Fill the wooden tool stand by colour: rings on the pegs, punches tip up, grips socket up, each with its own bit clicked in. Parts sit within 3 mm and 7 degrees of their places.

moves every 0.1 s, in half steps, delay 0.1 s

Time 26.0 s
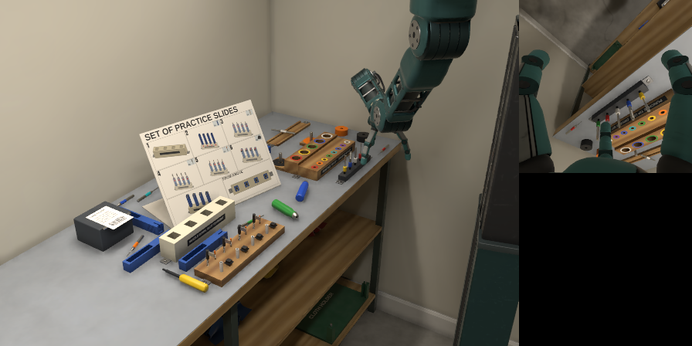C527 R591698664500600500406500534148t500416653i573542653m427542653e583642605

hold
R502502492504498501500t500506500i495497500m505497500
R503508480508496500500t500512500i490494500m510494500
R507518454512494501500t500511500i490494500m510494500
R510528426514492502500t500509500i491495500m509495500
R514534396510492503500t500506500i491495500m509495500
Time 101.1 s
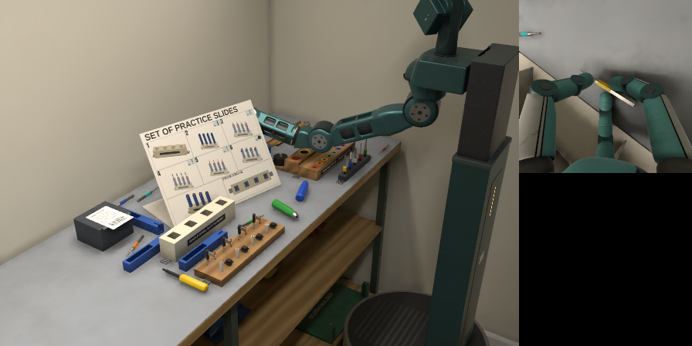C527 R445726693451583472572556541021t500473652i513507652m487508652e547696693

Ri502501501m498501501
Ri503502501
hold
Ri503502501
hold
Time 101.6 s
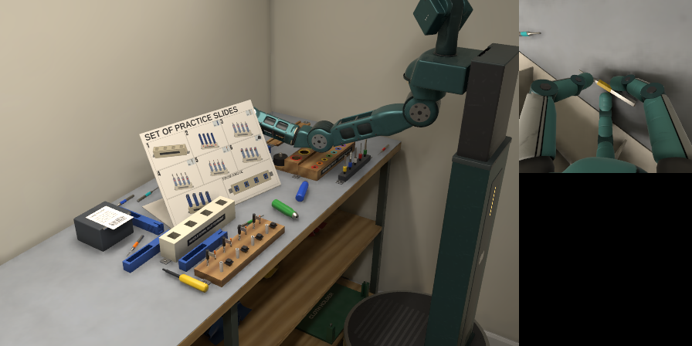C527 R445725693451583472572556541023t500473652i514508653m486508653e547696693

Ri496498500m504498500
Ri492495495m508495495
hold
hold
Rm503498498
Ri497498499
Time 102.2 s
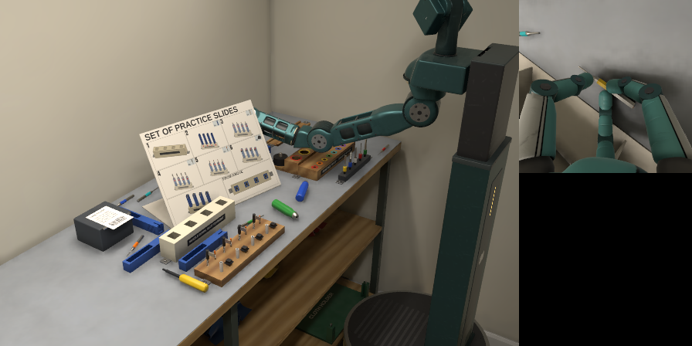C527 R445726693451583472572556541015t500473652i509505649m491505650e547696693

hold
hold
hold
hold
Ri492495495m508495495
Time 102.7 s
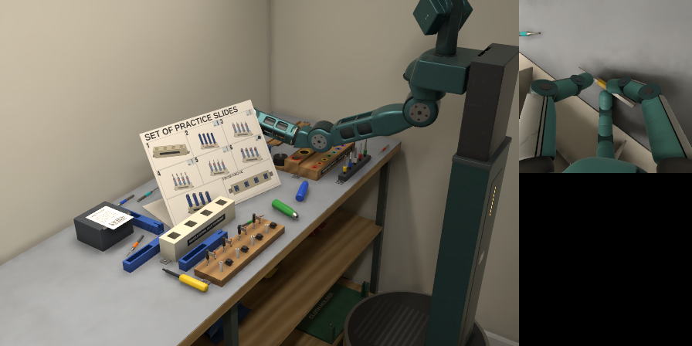C527 R445726693451583472572556541015t500473652i509505650m491505650e547696693

hold
hold
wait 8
R501500498
hold
hold
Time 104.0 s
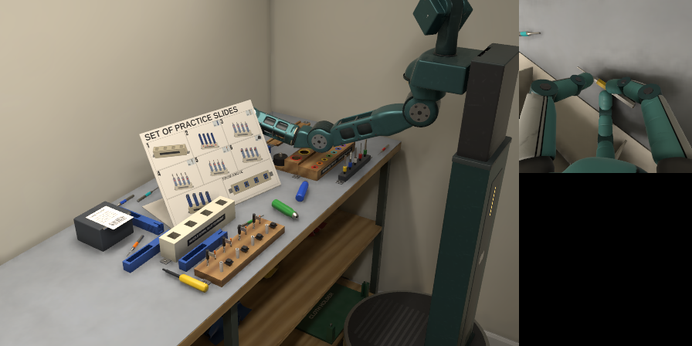C527 R445726693451583472572556541015t500473652i508505650m491505650e547696693

hold
R502492501
R502480501
R502460501
R500446500
R500458500
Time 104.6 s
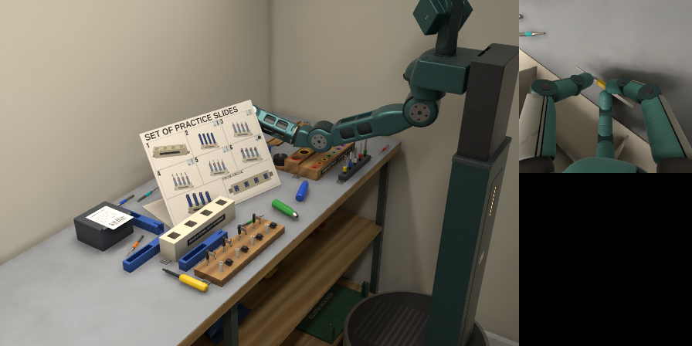C527 R445722693451583472572556541014t500473652i508505649m491505650e547696693

hold
hold
hold
R500498500
R500490500e500488500
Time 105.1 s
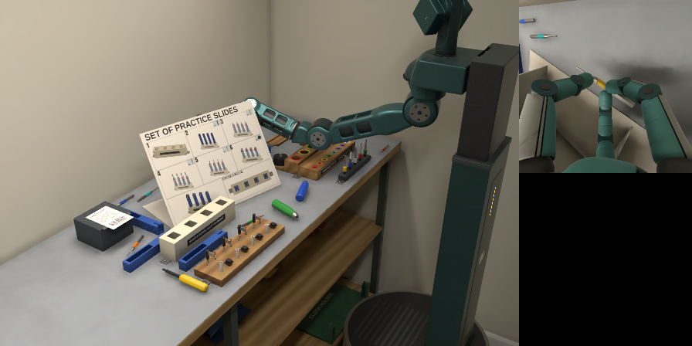C527 R445717693451583472572556541014t500473652i508505649m491505650e546694693

R500478500e500476500
R500466500e500464500
R502460501e500458500
R502450501e498450499
R500440500e498446501
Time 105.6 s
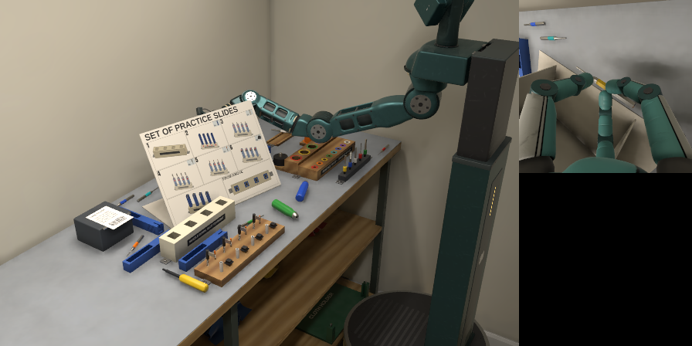C527 R445709693451583472572556541014t500473652i508505649m491505650e546687693

R500438500e498446501
R500446500e498450499
R500454500e500454500
R500456500e500454500
R500454500e500454500
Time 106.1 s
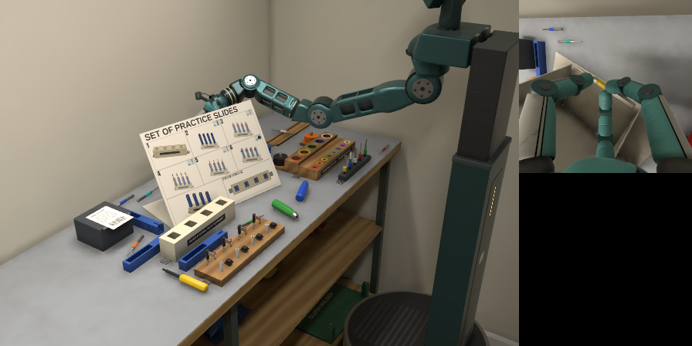C527 R445695693451583472572556541014t500473652i508505649m491505650e546674693

R500454500e500454500
R500454500e500454500
R500454500e500454500
R502454501e500454500
R502454501e500454500
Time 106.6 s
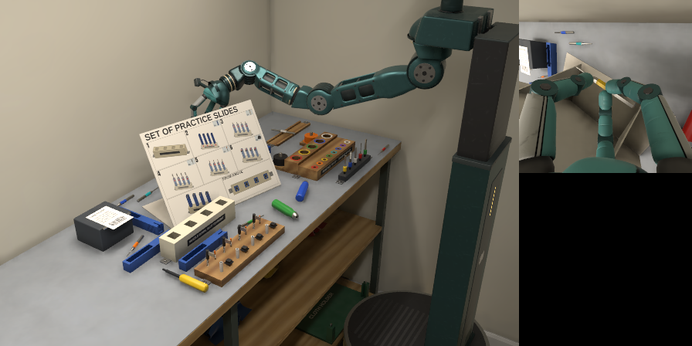C527 R445683693451583472572556541014t500473652i508505649m491505650e546663693

R500452500e500452500
R500454500e498452499
R500452500e498452499
R500454500e500454500
R500458500e500456500
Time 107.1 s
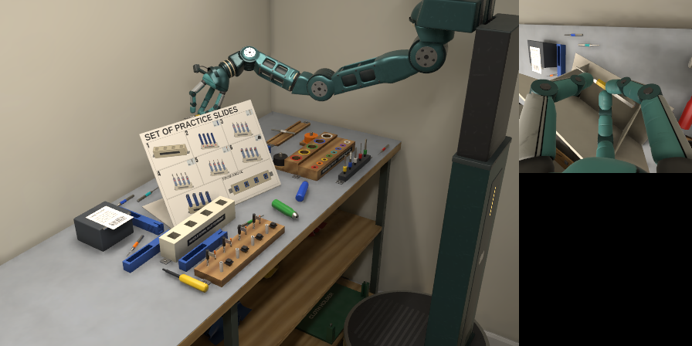C527 R445671693451583472572556541014t500473652i508505649m491505650e546650693

R500466500e500458500
R500476500e501468498
R500486500e500482500
hold
hold
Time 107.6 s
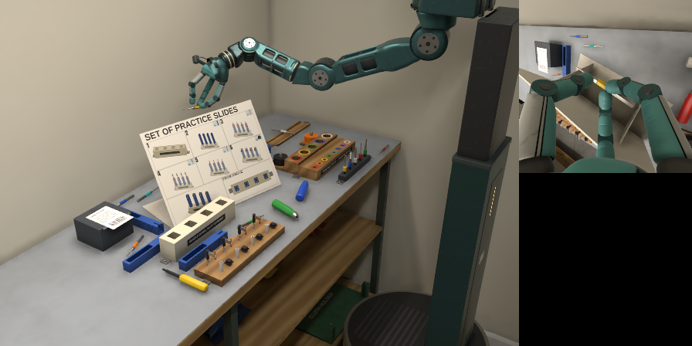C527 R445664693451583472572556541014t500473652i508505649m491505650e546642693

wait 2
R502496501502500501500
R504490514514496508500
R508484529529494516500
R514482554546492523500
R518486571557492526500
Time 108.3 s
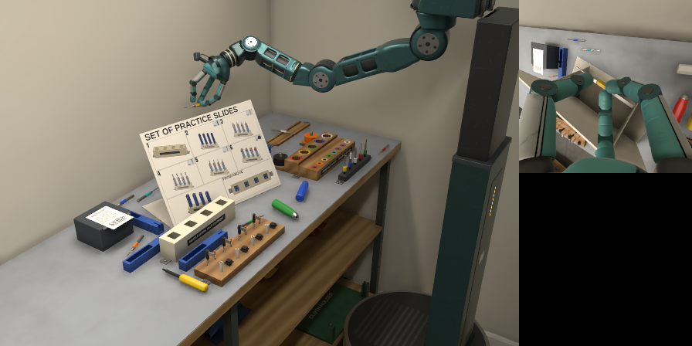C527 R446663696447582479568556548014t500473652i508505649m491505650e547644693

R520488586565494526500
R522490587568494525500
R526488586569494521500
R528486585569496519500
R531484581570496515500
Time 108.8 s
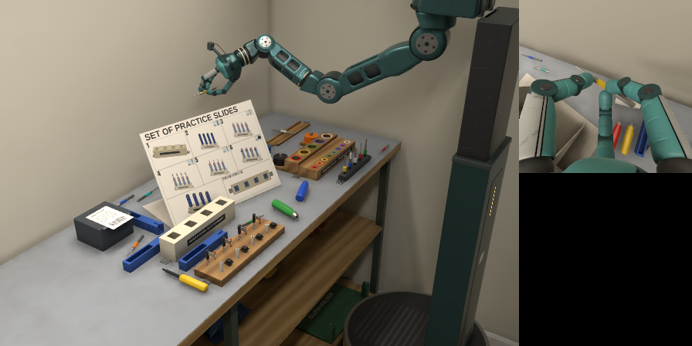C527 R450659717430569519554533577014t500473652i508505649m491505650e554654695

R535482576571496513500
R538480571570494509500
R540478565571494507500
R544476560572494503500
R546480552572494501500
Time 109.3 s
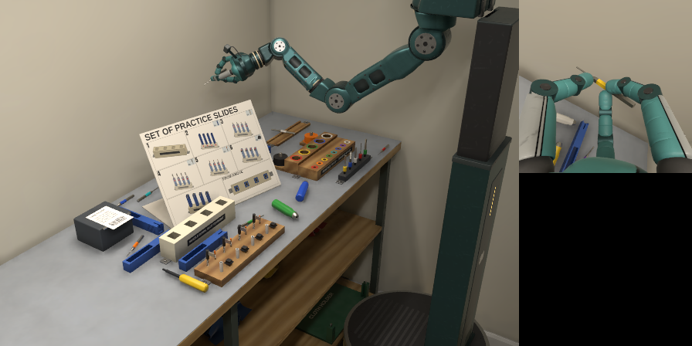C527 R459654737422538550549486586014t500473652i508505649m491505650e562663697

R547480546573494499500
R547482540572494495500
R549484532571494493500
R549490526571494491500
R550494522570494486500
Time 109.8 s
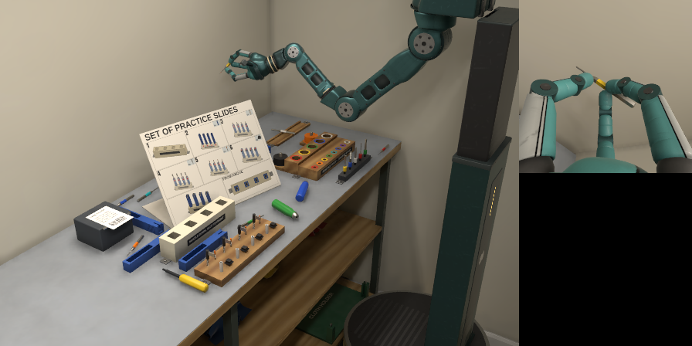C527 R470648748419507559544440567014t500473652i508505649m491505650e571671697

R549498518571492482500
R550504514570492480500
R550510508569492478500
R548516505567492475500
R549522503566492473500
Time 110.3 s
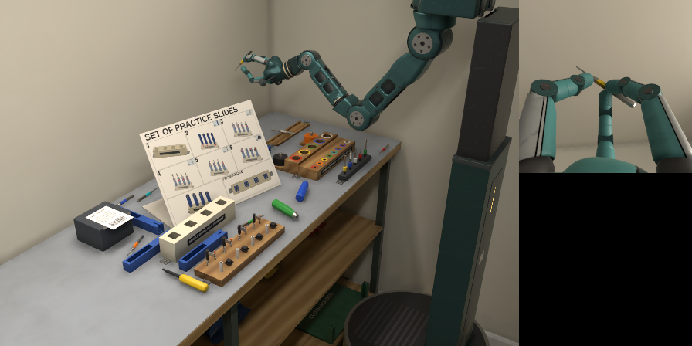C527 R483647753415484550529406520014t500473652i508505649m491505650e581679695

R549530501563492468500
R549534501562492465500
R549540501560492463500
R551548502561492461500
R551554502559492458500
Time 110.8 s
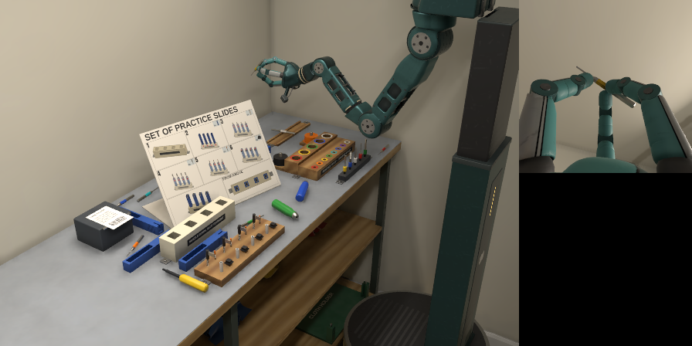C527 R497656753406487532500408461014t500473652i508505649m491505650e591684691

R555558505556492455500
R557560505553492452500
R560562508551492450500
R563566511549492449500
R567568512548492447500
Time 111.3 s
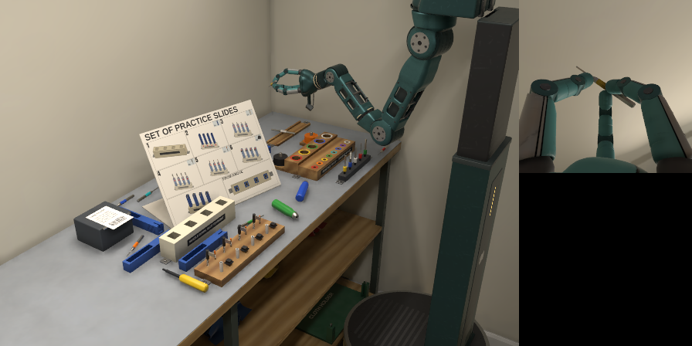C527 R511671754404513524473443422014t500473652i508505649m491505650e600689686

R571568513545492444500
R574568516543492443500
R578568518541492443500
R582566519539492440500
R586562520536492437500
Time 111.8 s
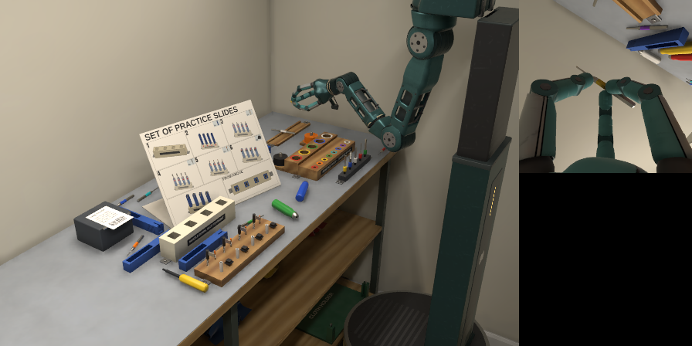C527 R530690758417548529464494407014t500473652i508505649m491505650e608692679

R588558520534492437500
R592554521532492436500
R594550520530492436500
R594546520527492433500
R592544521525492432500
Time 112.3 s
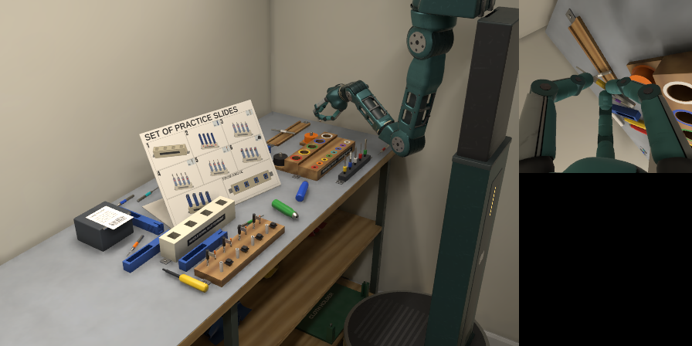C527 R554705764450575542481538410014t500473652i508505649m491505650e615693673

R587546524523490432500
R576550525520490437500
R550550516511494460500
R519546505504498485500
R502538501
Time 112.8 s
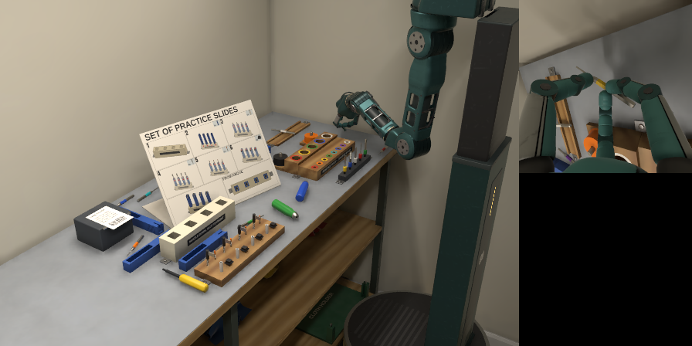C527 R576718770489583554514555418014t500473652i508505649m491505650e618694669

R498530499
R498522499
R500514500
hold
hold
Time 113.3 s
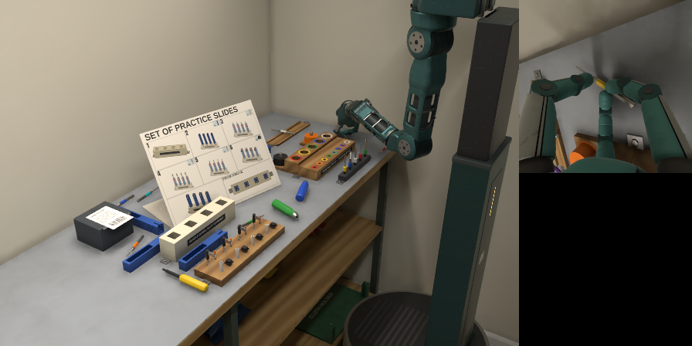C527 R576725770490583555514556418014t500473652i508505649m491505650e618694668

hold
Ri504502500m496502500
hold
Ri504502500m496502500
Ri504502499m496502499
Ri505503501m495503501
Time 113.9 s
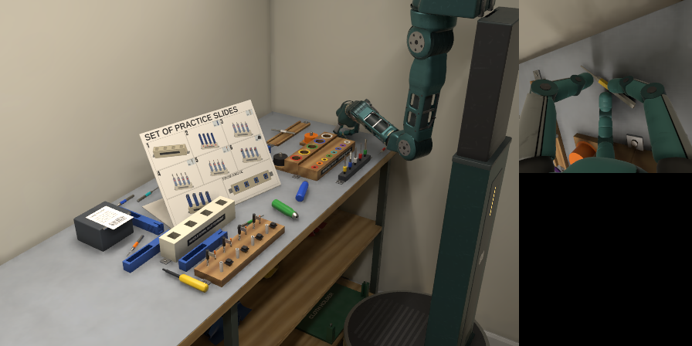C527 R576725770490583555514556418019t500473652i511506649m488507649e618694668

Ri507504503m493504503
Ri505503503m495503503
Ri503502502
hold
Rm500500501
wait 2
R500482500t500488493i515509493m485509493
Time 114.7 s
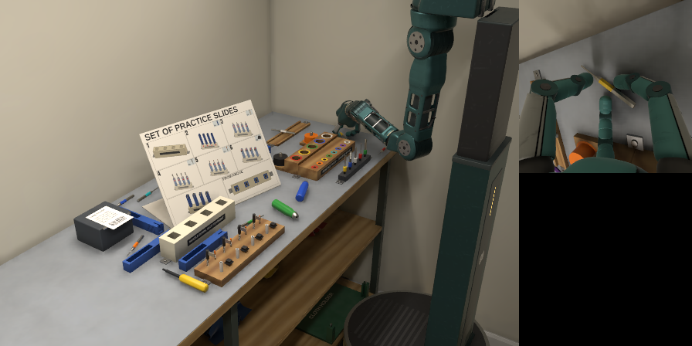C527 R576725770490583555514556418030t500473652i518511652m481511652e618694668

R502466499498502499500t500493488i510506485m490506485
R519466491487518503500t500498486i507504486m493504486
R534480482471534507500t500507491i498499492m502499491
R533494486462544510500i493496498m507496497
R521504493456548509500i490494499m506497499
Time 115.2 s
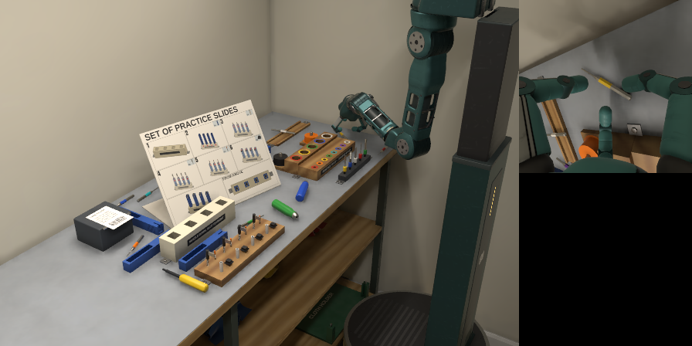C527 R580720768494588548503548412045t500469638i527515637m473515638e617693670

R506510500453550506500t500503499i495497499m505497499
R496508501451550505500t500505499i496498499m505497499
R486504504450548501500t500507500i498499500m504498500
R481500507451544497500t500504500
R478494511456540494500t500503500
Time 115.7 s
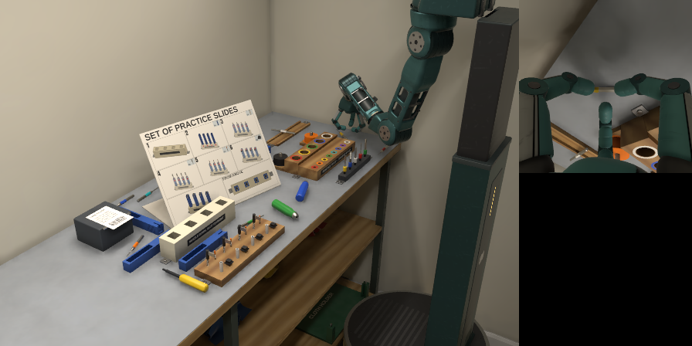C527 R581722766501600510462509408027t500477636i518510636m482511636e605688690

R478490513460534493500t500502498i494497497m505497497
R480488513465528490500t500501500i499500500m501500500
R483488516470520488500
R487492517475514487500t500500501
R491494518478508488500
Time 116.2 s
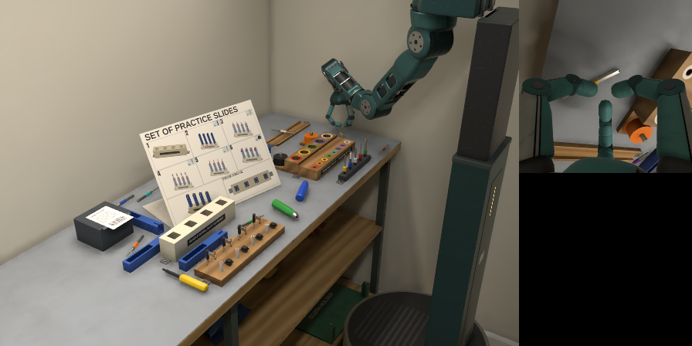C527 R576719768506597475437485424021t500480636i516509636m484509636e593674713

R494500515484502491500
R496504513490498493500
hold
hold
hold
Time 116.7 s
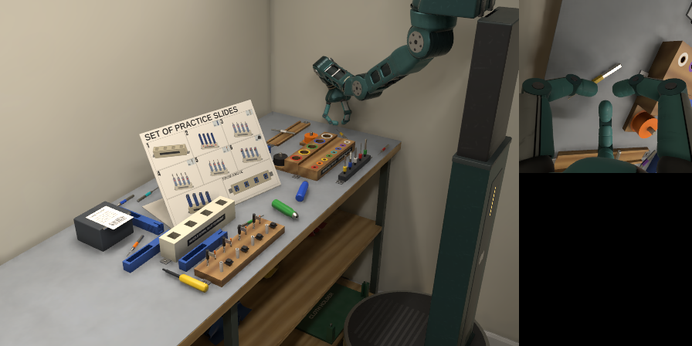C527 R575719772513592462433480428022t500480637i516509636m484510636e588662723

hold
R502504499500504500500
R504508499500508500500
R507512498500510500500
R504512499
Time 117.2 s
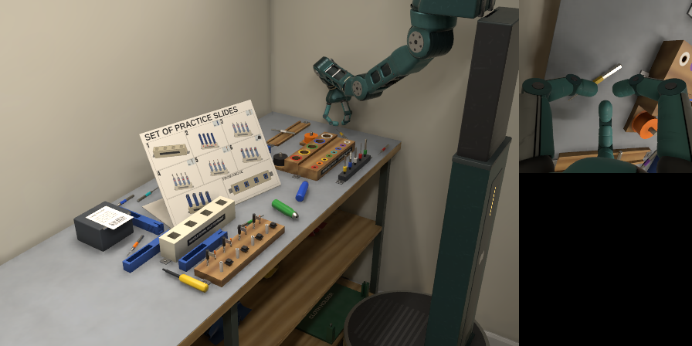C527 R575720771512592462432480430022t500480637i516509636m484510636e588663723

R502512499500504500500
R500510500
R500512500
R500512500
R500512500
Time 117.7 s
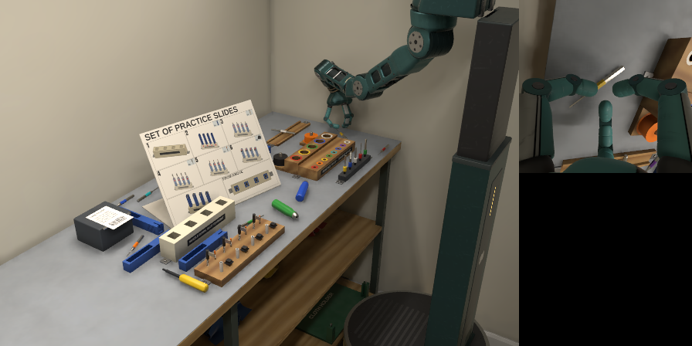C527 R576723771510592462429480432022t500480637i516509636m484510636e588663723

R500512500
R500512500
R500512500
R500512500
R498512499
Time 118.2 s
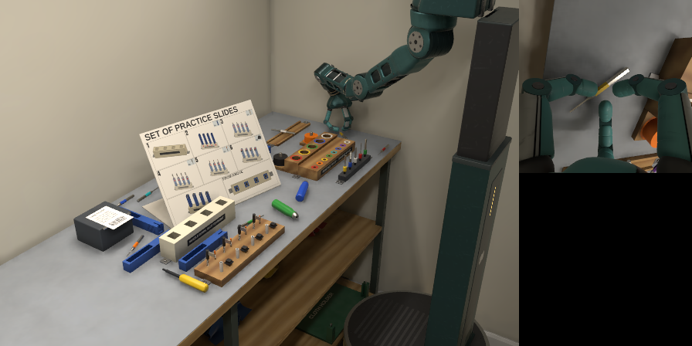C527 R576726771511592462429480432022t500480637i516509636m484510636e588662723

R500512500
R500512500
R500512500
R500512500
R500508500
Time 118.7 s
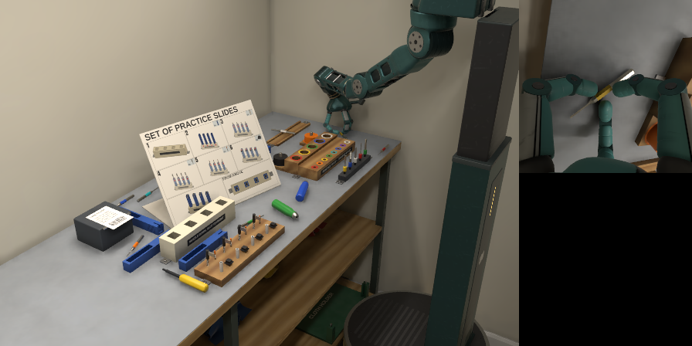C527 R576729771511592462429480432022t500480637i516509636m484510636e588662724

R500500500
Rm499501501
hold
hold
hold
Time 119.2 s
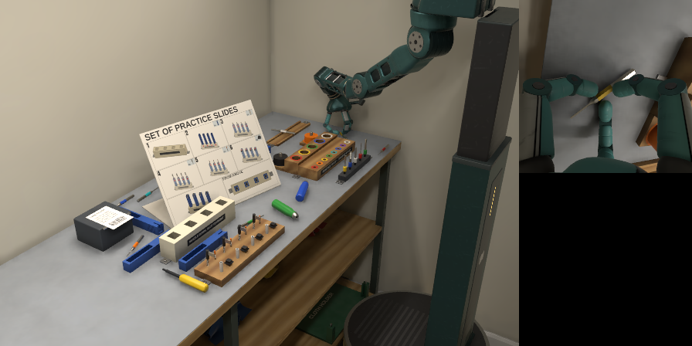C527 R576729771511592462429480432022t500480636i516509636m484510636e588661724

hold
Rt500502500i498499500m502499500
Rt500505500i496498500m504498500
Ri496497500
Rt500504500i496497500m504498500
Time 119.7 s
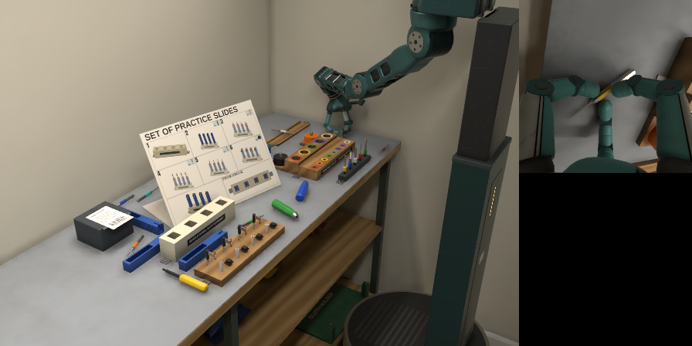C527 R576729771510592462429480432016t500484636i514508637m486508636e588661724

Rt500504500i496497500m504498500
Rt500504500i496497500m504498500
Rt500504500i496497500m504498500
Rt500499500i495497500m500500499
hold
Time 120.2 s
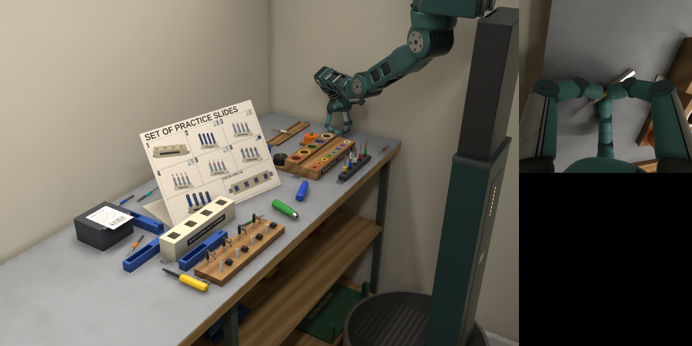C527 R576729771511592462429480432007t500488637i509505637m489506638e588661724

Ri495497500
Rt500503499i499499499m504498498
Rt500505497i497498497m507496496
Rt500507496i495497495m509495494
Rt500505497i498499499m507496496
Ri500500501
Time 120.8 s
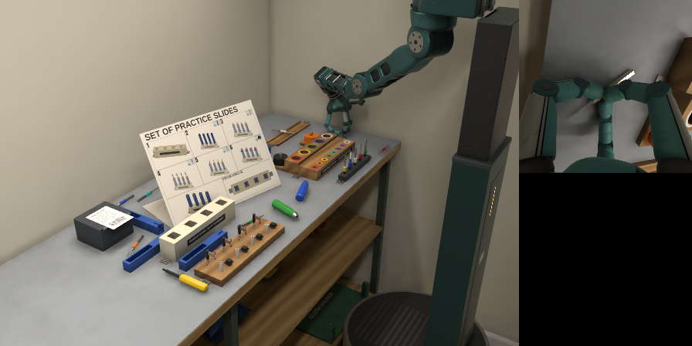C527 R576729771510592462429480432003t500488637i504502633m489506637e588661724

hold
hold
R498492499
R498480499500498500500
R498466499
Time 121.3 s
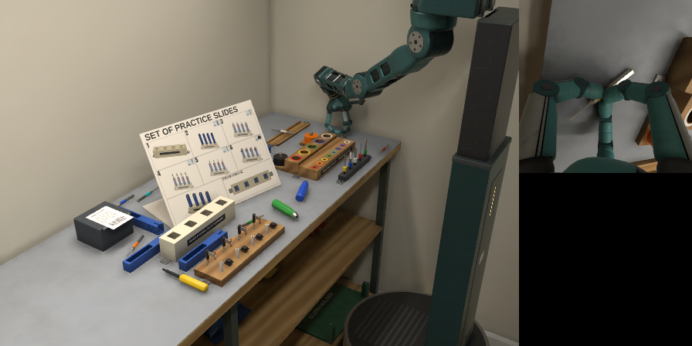C527 R575728771510592462429480432003t500488637i504502634m489506637e588661724

R501456498
R500446500t500505496i501500501m506496494
R500442500
R500460500500500500500
R500484500
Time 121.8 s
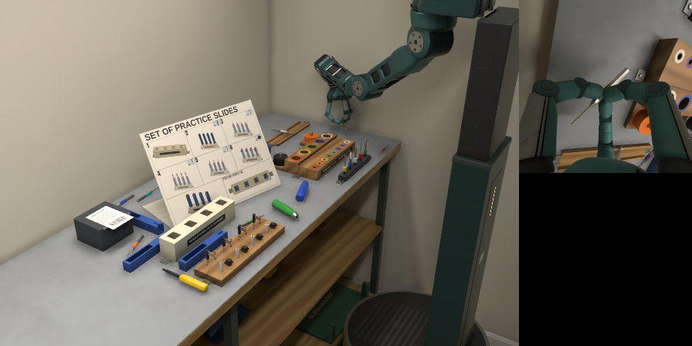C527 R575716771511592463430480431003t500488637i505503634m489506637e588663723

hold
hold
Ri497499500
hold
hold
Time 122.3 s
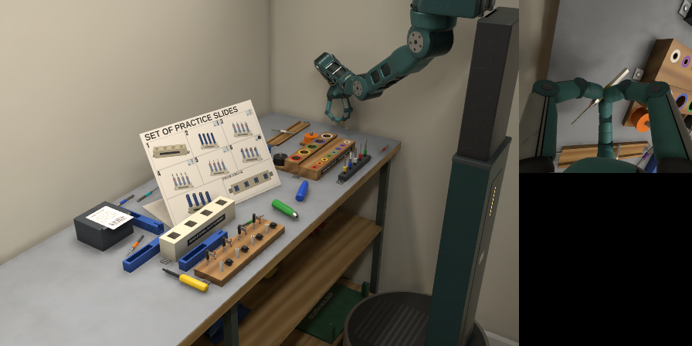C527 R575715771511592462430480432003t500488637i505503635m489506637e588663723

Ri497498500
hold
Ri497498500
hold
hold
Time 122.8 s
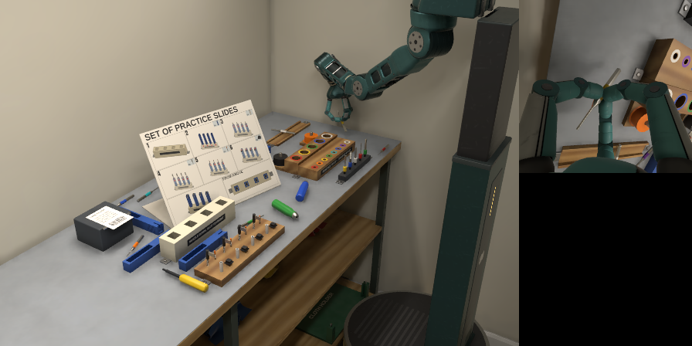C527 R575715771511592462430480432003t500488637i504502636m489506637e588663723

hold
R501490498
R501480498
R500482500
hold
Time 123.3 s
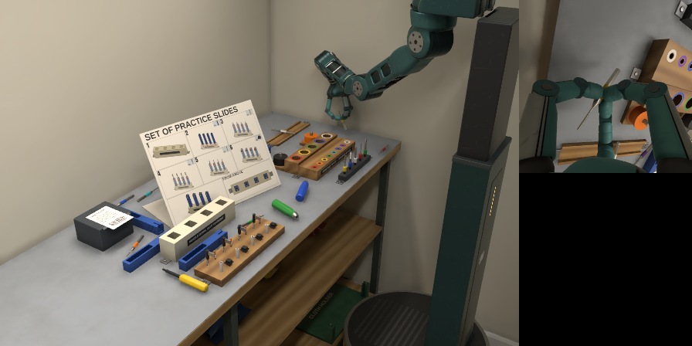C527 R575713771511592463430480431003t500488637i504502636m489506637e588663723

hold
hold
R500494500t500503499i498499499m503498498
R500490500t500505497i495497497m506497496
R500490500t500506496i494497496m507496495
hold
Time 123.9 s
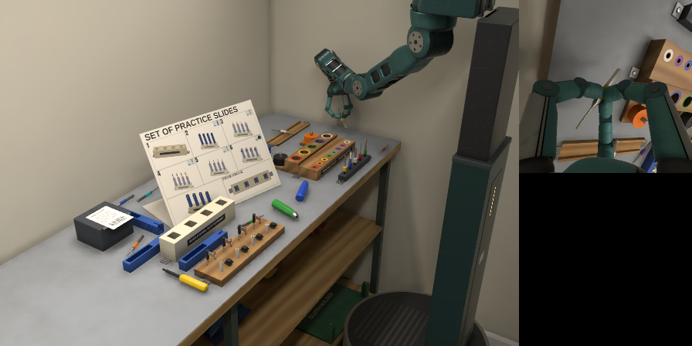C527 R575712771511592462430480432003t500488637i504502636m489506637e588662723

hold
hold
R479482494508502502500
R454462485517502507500
R422454476530498510500
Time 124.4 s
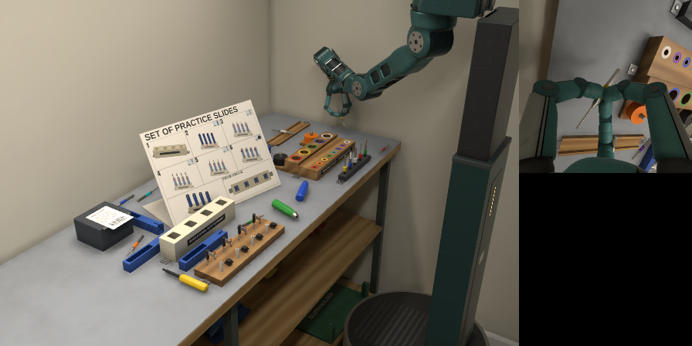C527 R573709771509593466430482431003t500488637i504502636m489506637e588663723

R397456467541492516500
R387460452545488519500i494497495m508495493
R391462437544488521500i494497496m508495494
R404466419540488521500t500507495i494497495m509495493
R416470406535488524500t500508494i493496495m510494492
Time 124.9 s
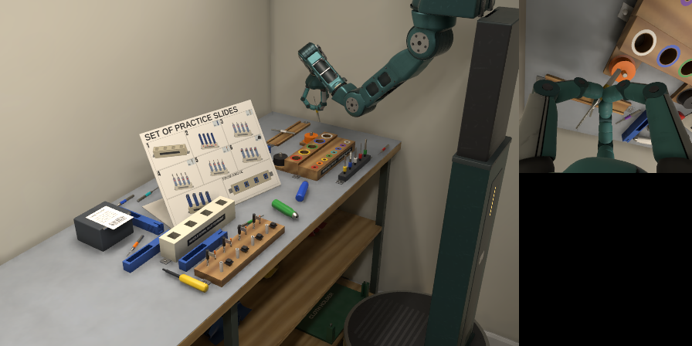C527 R547698760496600502437499423002t500488637i503502635m489506637e580671707

R430474393532488526500
R445478385528488526500
R464484376524486525500
R483492373520486524500
R508504374517486521500
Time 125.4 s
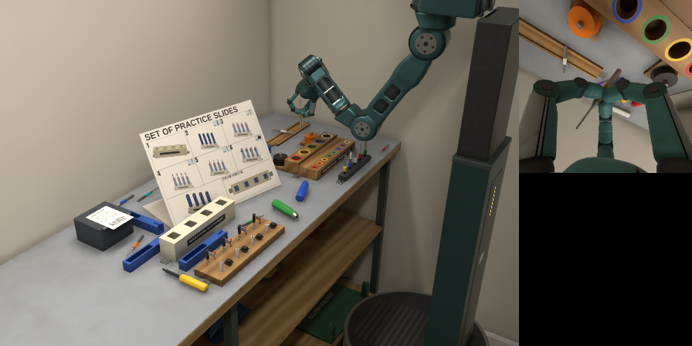C527 R531692732473593526445507417002t500488637i503502635m489506637e582682684

R530514378514486518500
R545520390517480515500
R555522407520476510500
R562532428522470502500i494497496
R564540447524468496500
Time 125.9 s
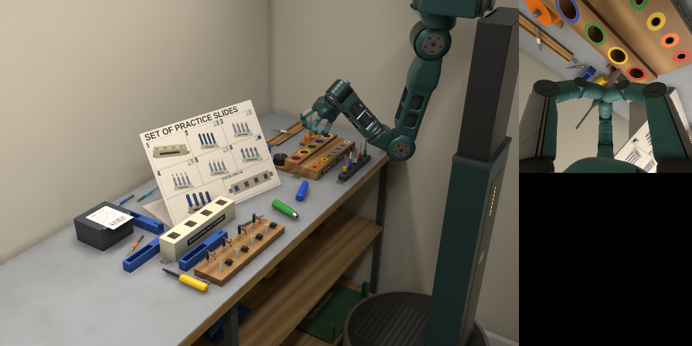C527 R540696704455582535458515410002t500488637i503502635m489506637e606692666

R554548469520472489500
R542548485514478485500t500506495i497498499m508495494
R522534494508488488500
hold
hold
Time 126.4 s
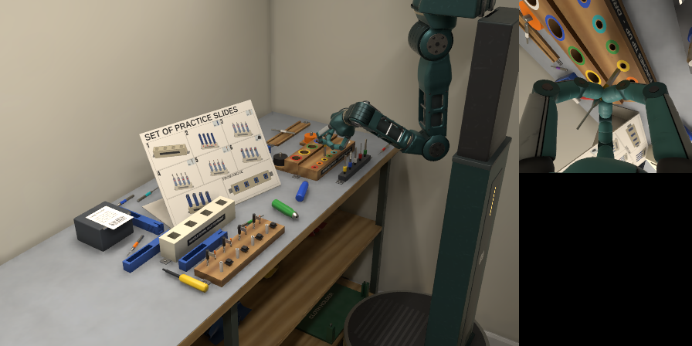C527 R551706698456581537478531407002t500488637i503502635m489506637e632693666

hold
R500500500
R500504500498506499500
R501508498496510499500
R499510498496508499500
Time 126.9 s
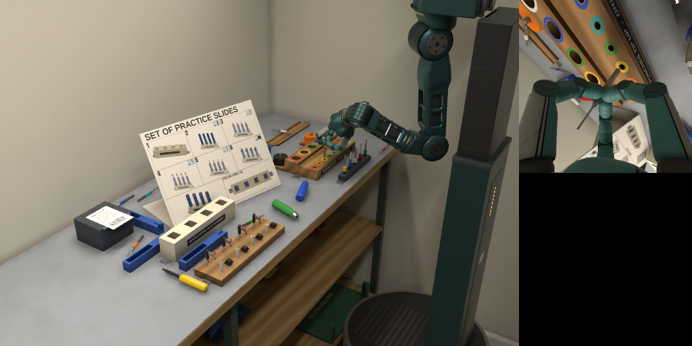C527 R551706698457582538476530408002t500488637i503502635m489506637e631693666

R498512499
R500512500
R502512501
R502512501
R500512500
